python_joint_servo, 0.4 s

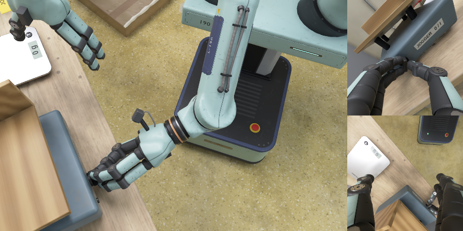R joints 24 14 14 91 -50 87 -119, 533 -437 187, 0 0 -100, 0 100 0, 152, tips 0 -92 177, 15 90 178, -15 90 178. L joints -63 78 -53 92 -12 -56 113, 734 -268 54, 66 -67 -34, -69 -35 -64, 5, tips 0 15 177, 15 -14 177, -15 -12 177. Torso joints 485. Camera 885 -82 802, -41 -10 -91, -31 95 4
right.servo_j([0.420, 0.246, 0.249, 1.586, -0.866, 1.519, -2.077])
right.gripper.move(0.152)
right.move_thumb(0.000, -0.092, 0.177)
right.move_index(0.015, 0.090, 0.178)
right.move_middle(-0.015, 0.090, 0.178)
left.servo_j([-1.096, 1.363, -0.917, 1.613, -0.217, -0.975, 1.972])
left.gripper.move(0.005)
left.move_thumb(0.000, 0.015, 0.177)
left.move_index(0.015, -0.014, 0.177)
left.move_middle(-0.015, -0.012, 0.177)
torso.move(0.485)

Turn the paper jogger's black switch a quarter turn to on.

right.servo_j([0.420, 0.246, 0.249, 1.586, -0.865, 1.518, -2.077])
left.servo_j([-1.201, 1.542, -1.157, 1.609, -0.157, -1.102, 1.561])
left.gripper.move(0.000)
left.move_thumb(0.000, 0.002, 0.170)
left.move_index(0.015, -0.004, 0.174)
left.move_middle(-0.015, -0.007, 0.175)
